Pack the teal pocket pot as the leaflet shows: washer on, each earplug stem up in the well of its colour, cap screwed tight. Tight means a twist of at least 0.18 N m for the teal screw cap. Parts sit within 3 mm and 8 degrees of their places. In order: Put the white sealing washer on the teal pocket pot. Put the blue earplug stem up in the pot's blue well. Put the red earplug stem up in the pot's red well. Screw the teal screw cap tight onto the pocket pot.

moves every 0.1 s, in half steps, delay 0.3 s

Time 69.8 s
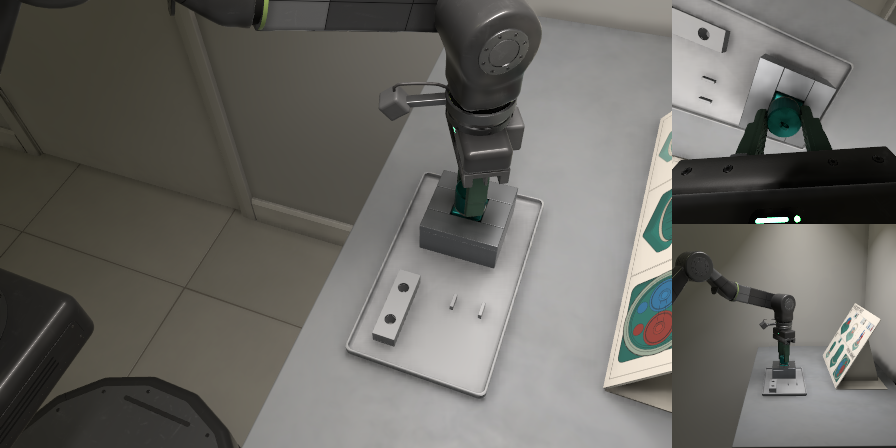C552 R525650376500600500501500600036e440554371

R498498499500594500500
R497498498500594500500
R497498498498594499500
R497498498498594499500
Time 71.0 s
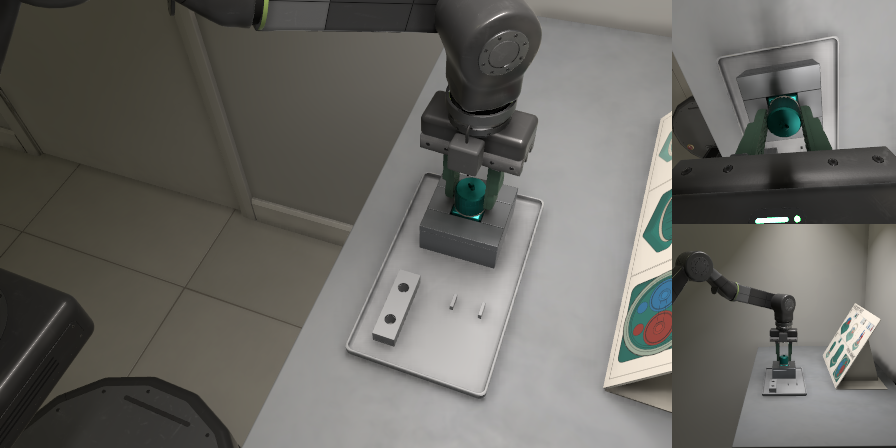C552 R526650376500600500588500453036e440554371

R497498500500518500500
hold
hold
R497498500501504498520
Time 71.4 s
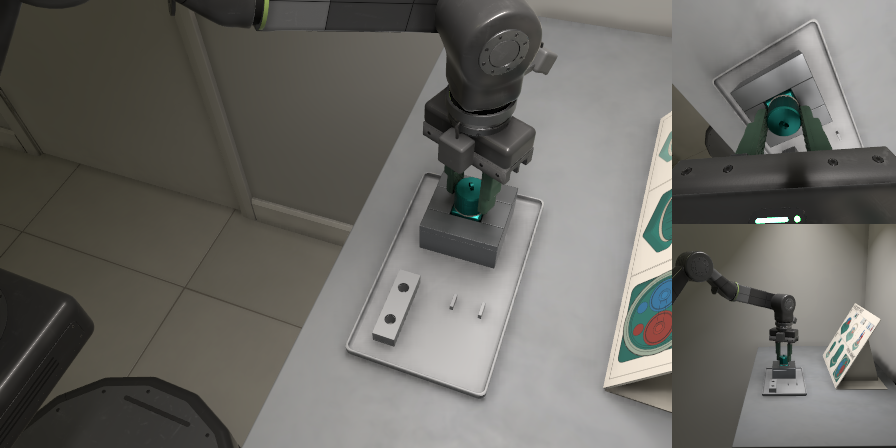C552 R525650376499600500569500427036e440554371

hold
hold
hold
hold
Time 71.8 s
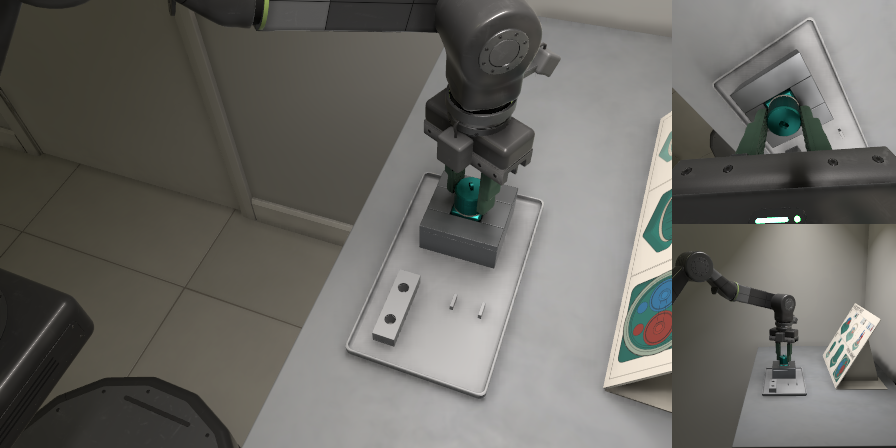C552 R525650376500600500565500424036e440554371

R497498498500500500500
R497496498
R498478499
R498456499
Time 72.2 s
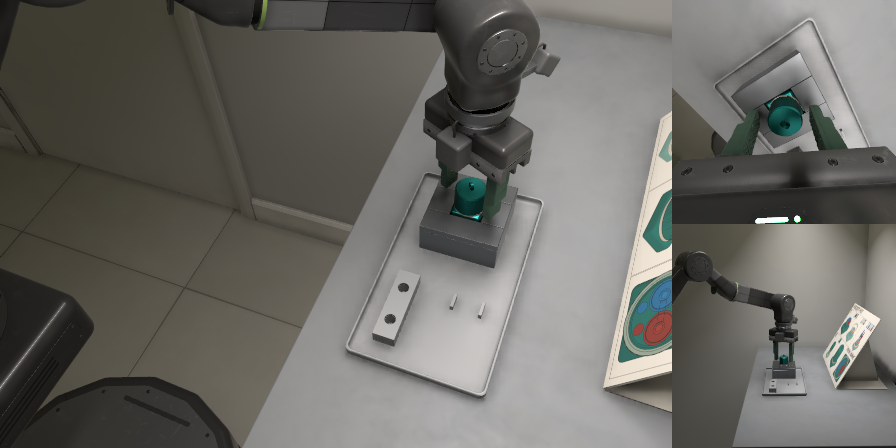C552 R525650376500600500564500423056e440554371

R491436498
R482426497
R463430493
R447442491
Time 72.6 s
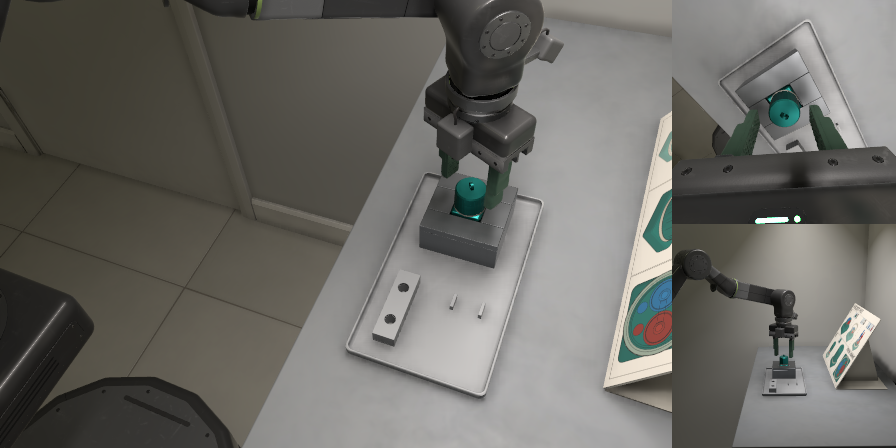C552 R525644376500600500564500423056e439552371

R447458491
R460472493
R478486496
hold
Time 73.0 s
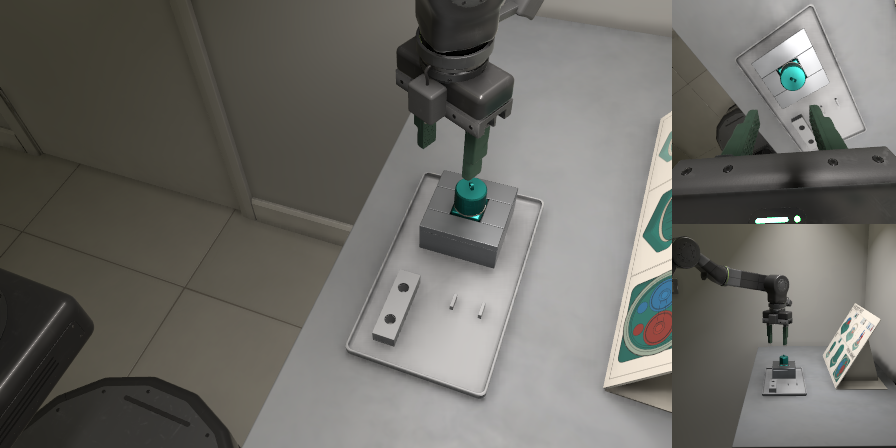C552 R517630375500600500564500423056e430543368

hold
hold
hold
hold
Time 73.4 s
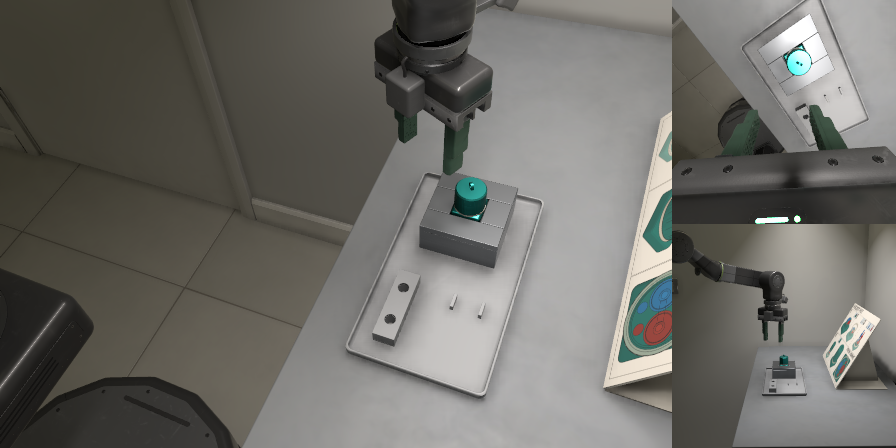C552 R513628374500600500564500423056e425539367

hold
hold
hold
hold
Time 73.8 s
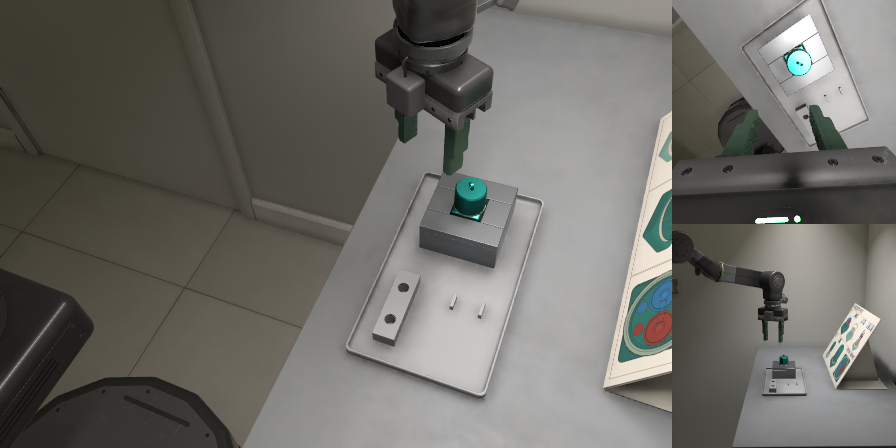C552 R513628374500600500564500423056e425539367

hold
hold
hold
hold
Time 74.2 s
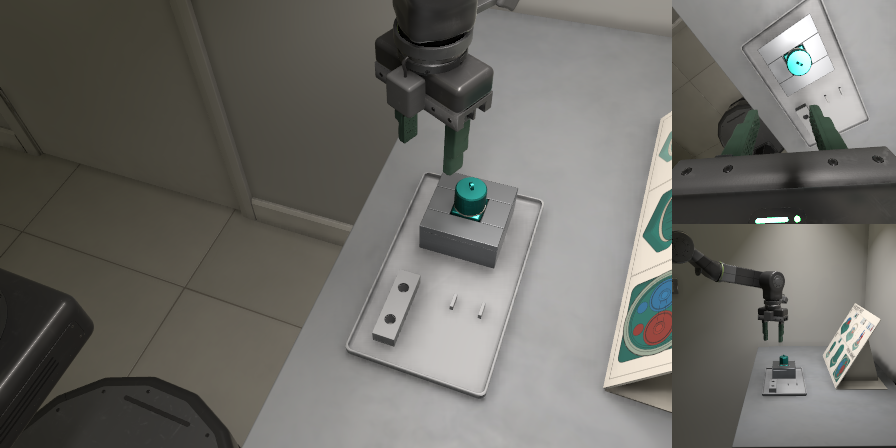C552 R513628374500600500564500423056e425539367

done
